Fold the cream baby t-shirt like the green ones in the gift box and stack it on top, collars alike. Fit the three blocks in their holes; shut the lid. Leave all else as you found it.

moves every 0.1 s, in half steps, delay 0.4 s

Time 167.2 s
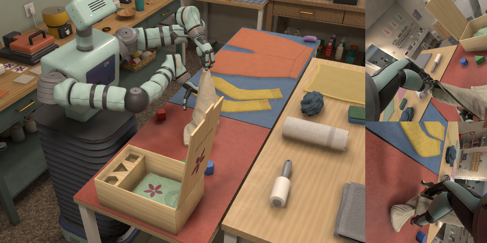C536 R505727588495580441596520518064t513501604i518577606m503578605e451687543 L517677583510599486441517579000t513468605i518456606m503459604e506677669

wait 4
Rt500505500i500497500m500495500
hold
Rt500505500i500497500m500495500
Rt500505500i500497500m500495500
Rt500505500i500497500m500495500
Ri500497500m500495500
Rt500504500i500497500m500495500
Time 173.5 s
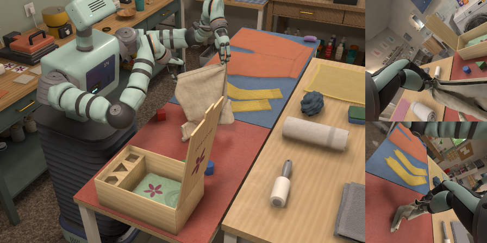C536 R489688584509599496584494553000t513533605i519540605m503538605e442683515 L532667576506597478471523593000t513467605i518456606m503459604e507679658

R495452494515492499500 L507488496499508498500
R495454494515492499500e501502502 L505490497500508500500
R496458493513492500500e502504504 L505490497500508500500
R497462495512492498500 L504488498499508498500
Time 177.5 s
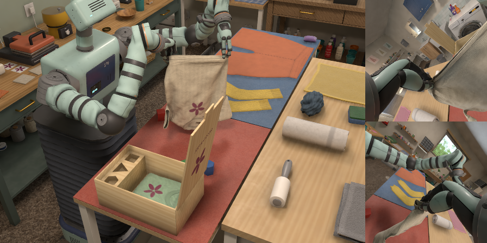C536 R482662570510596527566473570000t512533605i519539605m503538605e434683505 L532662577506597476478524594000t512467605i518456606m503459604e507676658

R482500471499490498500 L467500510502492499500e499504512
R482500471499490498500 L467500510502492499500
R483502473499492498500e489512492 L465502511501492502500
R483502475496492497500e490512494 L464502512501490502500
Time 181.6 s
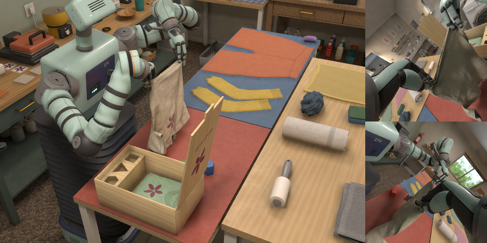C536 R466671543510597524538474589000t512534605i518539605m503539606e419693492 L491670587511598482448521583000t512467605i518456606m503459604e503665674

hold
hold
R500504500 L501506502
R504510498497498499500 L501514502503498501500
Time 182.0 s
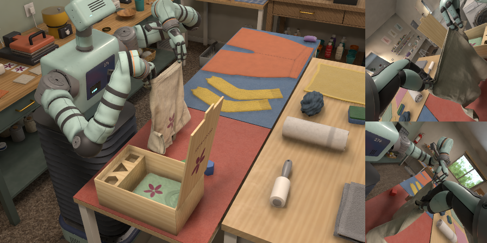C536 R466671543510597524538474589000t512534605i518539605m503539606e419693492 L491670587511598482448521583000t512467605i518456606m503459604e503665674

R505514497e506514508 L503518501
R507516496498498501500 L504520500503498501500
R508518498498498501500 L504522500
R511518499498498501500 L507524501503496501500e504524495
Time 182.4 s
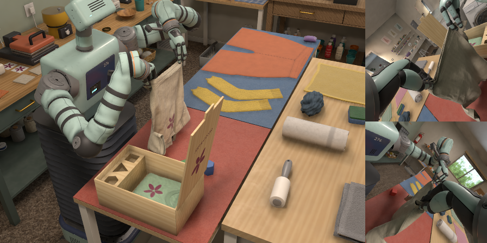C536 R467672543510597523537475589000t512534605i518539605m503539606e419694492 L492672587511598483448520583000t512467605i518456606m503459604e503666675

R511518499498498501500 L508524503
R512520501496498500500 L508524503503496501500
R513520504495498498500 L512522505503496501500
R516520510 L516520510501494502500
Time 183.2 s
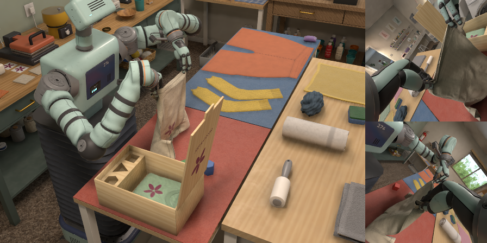C536 R473682543508598520534478591000t512534605i519539605m503539606e421699495 L497683588509599486443517580000t512467605i518456606m503459604e504673676

R525518523495500496500 L526518525503494501500
R525516521496500497500 L527516522502494499500
R525516518496500497500 L525518518502492499500
R524518517496500497500 L524518517500492500500
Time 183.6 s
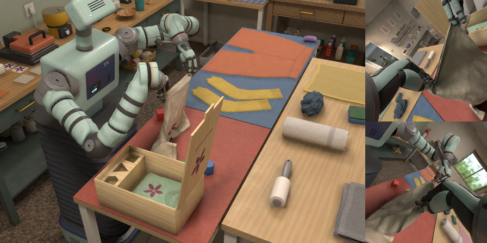C536 R479687548510598517533481592000t512534605i519539605m503539606e426702500 L502688592509599488439515577000t512467605i518457606m503459604e502677682

R524518515496500497500 L524516515500492500500
R524516515498500496500 L524516512500492500500
R523514513498500496500 L524516512502494499500
R522514511496502497500e517512527 L523514513502494499500
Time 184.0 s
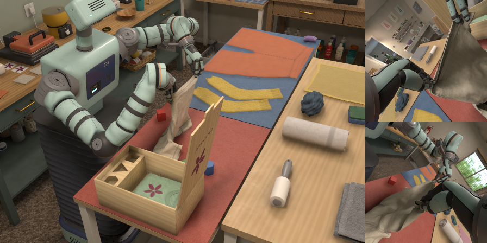C536 R485691552511598514532483593000t512534605i519539605m503539606e430704505 L509692596509599489435514574000t512467605i518457606m503459604e501680687

R521512509496502497500 L519512510500494500500
R499498498500500500500 L497496499500500500500
hold
hold
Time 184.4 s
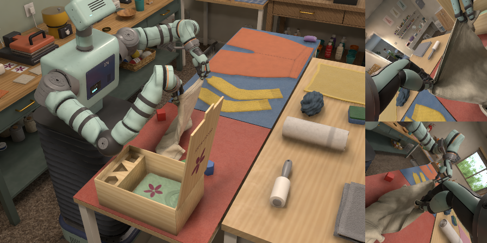C536 R490695555512599512532485593000t512534605i519539605m503539606e433706510 L514696599510599490431514571000t512467605i518457606m503459604e499682690

R495496498
hold
hold
hold
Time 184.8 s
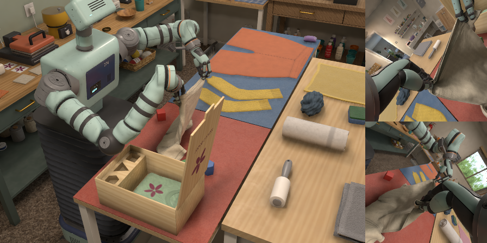C536 R491695555512599512532485593000t512534605i519539605m503539606e433706510 L514696599509599490431514571000t512467605i519457606m503459604e499682690

Re489482479
Re478458453
Re470440443
R496496500e467432445
Re469424453
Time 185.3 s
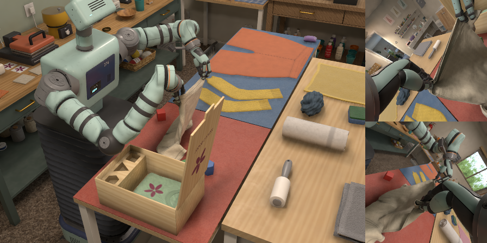C536 R491695555512599512532485593000t512534605i519539605m503539606e432705508 L514696599509599490431514571000t512467605i519457606m503459604e499682690

Re469422462
Re471418470
Re474416480
R498496496e478432489
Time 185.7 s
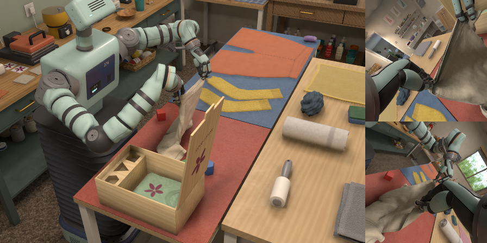C536 R490695555512599511532485594000t512534605i519539605m503539606e425690496 L514696599509599490431514571000t512467605i519457606m503459604e499682690

Re489464497
hold
hold
hold
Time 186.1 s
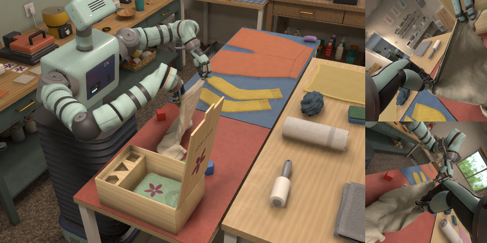C536 R490695555512599512532485593000t512534605i519539605m503539606e419673492 L514696599509599490431514571000t512467605i519457606m503459604e499682690

hold
hold
R505494497499500498500 L506494499
R514492497498502496500 L516492496500498500500
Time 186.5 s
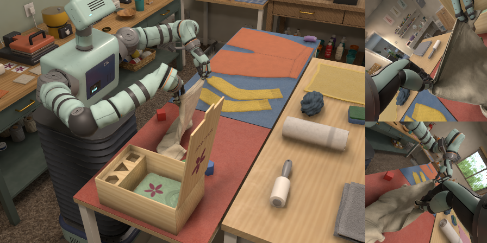C536 R491695554512599512532485593000t512534605i519539605m503539606e419672491 L514696599509599490431514571000t512467605i519457606m503459604e499682690

R522492495497502495500 L523492497500496500500
R527494495497502495500 L527490495501496497500
R530494493497502495500 L530490493501496497500
R531494490496502493500 L532492492500494500500
R535494489495502491500 L536496490500494500500
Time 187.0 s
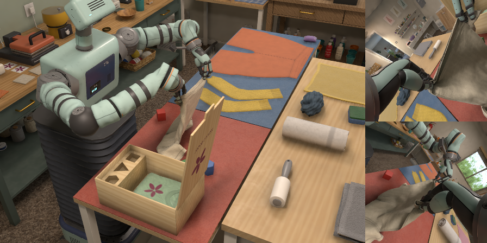C536 R493694554514598511533485593000t512534605i519539605m503539606e421672493 L517695598509599490430513570000t512467605i519457606m503459604e500682689

R536496488495502491500 L537496489499494498500
R536498486496502493500 L538498487499494498500
R535500484496502493500 L537500485499494498500
R535506484495504491500 L535504484501492497500
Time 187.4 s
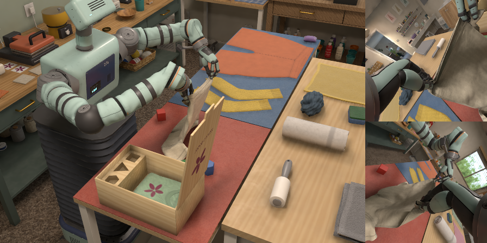C536 R501693552518598508533486593000t512534605i519540605m503539606e425672496 L524694597510599491428513568000t512467605i519457606m503459604e501683685

R535510484494504492500 L533510485502492499500i496525486
R532512483495504494500 L533512485500494500500
R529514487495504494500 L531514486499494498500
R525514487 L526516489499494498500e505522475
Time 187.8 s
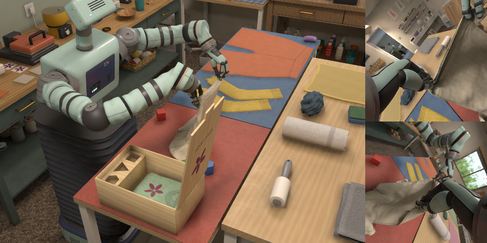C536 R509694549523597506533487593000t512534605i519540605m503539606e429673499 L533695594511599491425514565000t512467605i518457606m503459604e503684680

R521514489497502495500 L521516489499494498500
R517512489497502495500 L519514490
R513510491497502495500 L513510491502496499500
R506504495 L507504496
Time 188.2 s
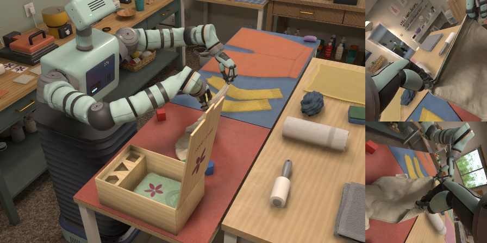C536 R517698546527596501535489593000t512534605i519540605m503539606e432675503 L541698590511599492422514561000t512467605i519457606m503459604e504687675

hold
hold
hold
hold
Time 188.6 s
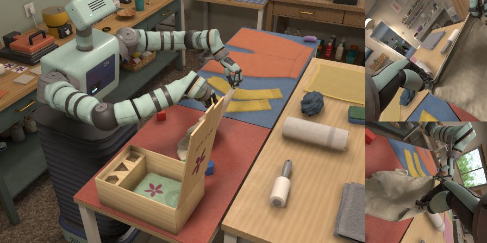C536 R521701544529596499536489593000t512534605i519540605m503539606e433677504 L545702588511599492420514558000t512467605i519457606m503459604e505689673

hold
hold
R501504497499502498500 L502504499
R506512495 L507512496500498500500
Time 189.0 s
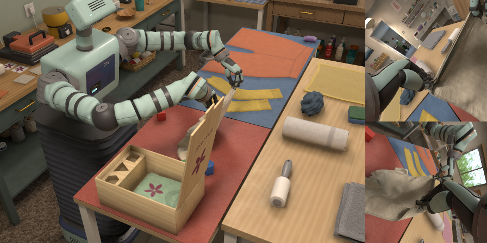C536 R521701544530596499536490593000t512534605i519540605m503539606e433677504 L545702588512599492420514558000t512467605i519457606m503459604e505689673

R511516492499504498500 L512516494500496500500
R513520491499506498500 L513520491500496500500
R515522490498506496500 L515524490499496498500
R515526490498506496500 L515526490499496498500
R517530489498506496500e507512510 L518528491500494500500
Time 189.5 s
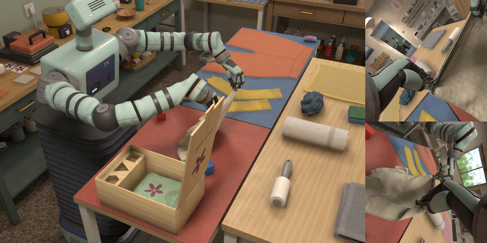C536 R523704543530595498537490592000t512534605i519540605m503539606e434678505 L547704587511599492419514557000t512467605i519457606m503459604e505691671

R516532487498506496500 L519532490500494500500
R518532486498506496500 L519534490500494500500
R519536488497508495500 L519536490502494499500
R517538489497508495500 L519538490501494497500
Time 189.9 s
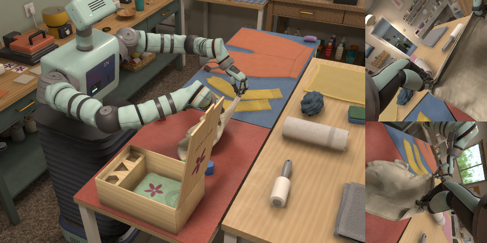C536 R527710541532595496541490591000t512534605i519540605m503539606e435681506 L551710585512599492417514554000t512467605i519457606m503459604e505694669

R516540487497508495500 L518540491499494498500
R517540489497510495500 L518540491499492498500
R517540489498510496500 L518540491499492498500
R515542490498510496500 L516540492499494498500
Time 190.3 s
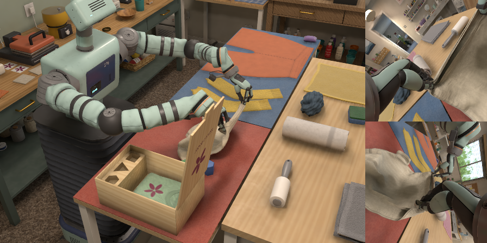C536 R532718538534594493545490589000t512534605i519540605m503539606e437685508 L556719583512599493415514551000t512467605i519457606m503459604e504698665

R515540490497510495500 L515540490498494496500
R513538491497510495500 L513538491500492496500
R511536490498510496500 L511538492501494497500
R509534491498510496500 L511536494499494498500
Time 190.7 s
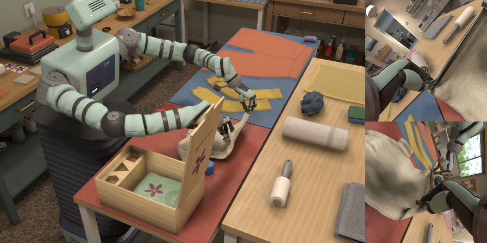C536 R536728536536593489551490586000t512534605i519540605m503539606e438690511 L560728580513599493413514547000t512467605i519457606m503459604e504702661

R507532492498508496500 L508532494499494498500
R505530493498508496500 L507530496499494498500
R503526494498508496500 L507526496499496498500
R503520494499506498500 L505522497499496498500
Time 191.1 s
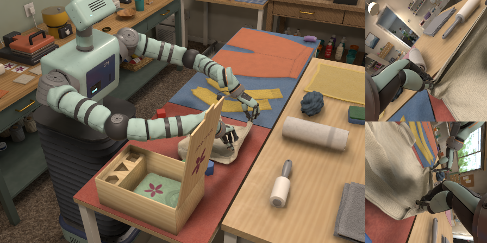C536 R540737534537592486556490582000t512534605i519540605m503539606e440694514 L563737578515599493411516542000t512467605i519457606m503459604e502706658

R503516496499504498500 L504518498
R499508498499504498500
L498500501
hold
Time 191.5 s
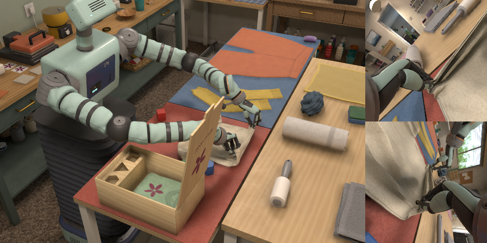C536 R542743532538591483559490580000t512534604i519540605m503539606e440697517 L565743577516599493410517539000t512467605i519457606m503459604e501709655

hold
hold
R495498498
hold
hold
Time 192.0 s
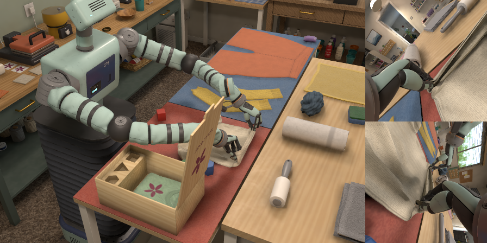C536 R542744532538591482560490579000t512534604i519540605m503539606e441698517 L566745577516598493410517539000t512467605i519457606m503459604e501710655

hold
R502496495501506497500 L504498498500498496500
R507496492503512494500 L509498495498496492500
R512498489507518492500 L514500493496496488500
R514498488509522491500 L516500492495496487500
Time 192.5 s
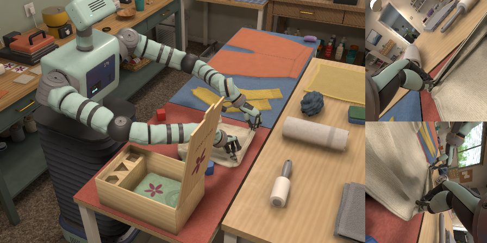C536 R542745532538591482560490579000t512534604i519540605m503539606e441698517 L566745577516598493410517539000t512467605i519457606m503459604e501710655

R516498487508524489500 L518500491495496487500
R516498487508524489500 L518500491495496487500
R511498487508520489500 L514500493495496487500
R508498489504516491500i495477486e506498511 L511498494497496490500
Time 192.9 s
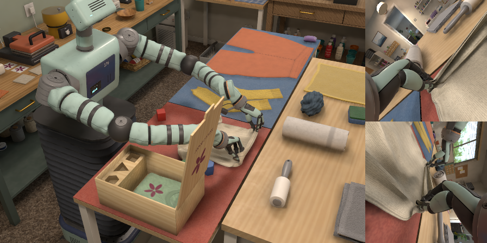C536 R546745530540590482569484571000t512534604i519540605m503539606e441699518 L569745575523597491410525536000t512467605i519457606m503459604e501711653

R503496494503510496500e506496511
hold
L499498503499500498500
hold
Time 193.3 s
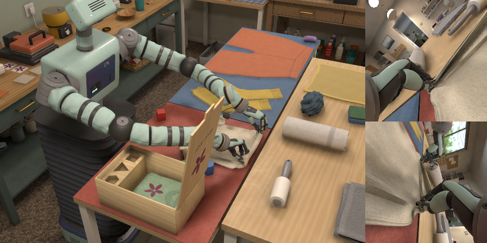C536 R550746528543588480577476560000t511535604i519539605m503540606e441699520 L573746572531594489412533533000t512467605i519457606m503459604e500712650

hold
hold
Rt505529484i496482490m501491494 Lt505468483i497520490m501507496
Rt503507496i499501499m500508500 Lt502490495i498501498m500492500
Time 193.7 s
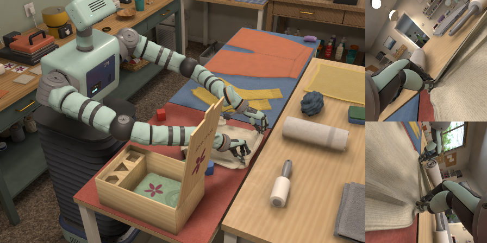C536 R550746528543588480577475558000t511535604i519539605m503539606e442699520 L573746572532594488412534533000t512467605i519457606m503459604e500712650

Rt501482500i501521501m500520500 Lt501515499i500480501m500477501
Rt501475501i500527501m500525500 Lt501523500i499478500m501474501
Rt503472500i499527499m500522498 Lt501528499i499479498m501478500
Rt501484500i498516499m500514499 Lt500516500i499487499m501490500
Rt500495499i499506499m500505499 Li500495499
Ri500500501
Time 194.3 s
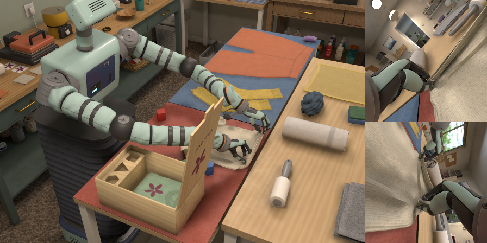C536 R550746528543588480578475558018t512525604i519554606m503556606e442699520 L573746573532594488412534532019t513474604i518443607m503441606e500712650

Rt500501500 Lm500501500
hold
hold
hold
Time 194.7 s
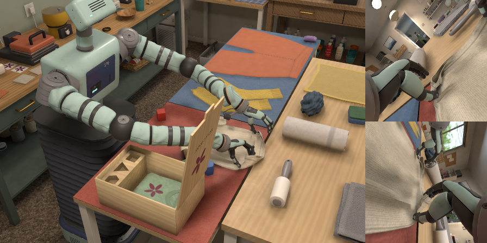C536 R550746528543588480578475558045t513510604i518568606m503568605e442699520 L573746572532594488412534532045t513489604i518432605m504431605e500712650

hold
R492496502
R490496503
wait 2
R495492503t500501500 Li500501500
R495484503t500502500 L496486502t500497500i500502500m500501500
R494474501t500511499i500494499m500497500 L496474502t501485498i500509499m500505499
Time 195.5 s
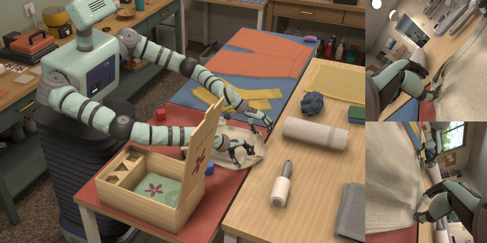C536 R550746528543588480578475558045t513510604i518568606m503568605e441699519 L573746572532594488412534532045t513489604i518432605m504432605e500712650

R492466502t500502500i500498499m500498500 L496466502t500497500i500501500m500501500
R492462502t500508500i500495499m500497500 L496464500t501485498i500510499m500506499
R492462502t500498500i500501500 L494462501t500505501i500498501m500501501
R491464505500502500500t500498500 L492464502m500501500e507480501
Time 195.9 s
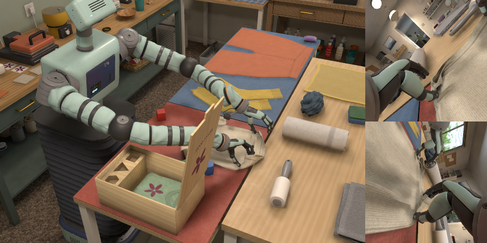C536 R550744528543588480578475558044t513511604i518568606m503568605e441698518 L573745573532594488412534532043t513488604i518433605m504432605e500711650

R487462505504508503500i500501500 L488464504502506504500t499508501
R481460507507514505500 L485464506504512507500
R473458509509516509500e492458480 L474464507504514507500
R465458511509518509500 L466464509504514507500
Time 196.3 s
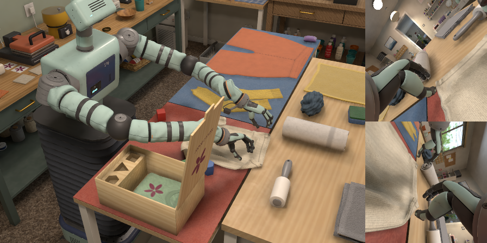C536 R549737528543588480578475558035t513517604i518564605m503565605e440693515 L573737573532594488412534532029t513480604i518439605m504437605e501708651

R457458513511520508500 L457464513504516507500
R449460515512520510500 L448464513505518509500
R444464518513520511500 L444468514505516509500
R442468519513522511500 L442472514505516509500
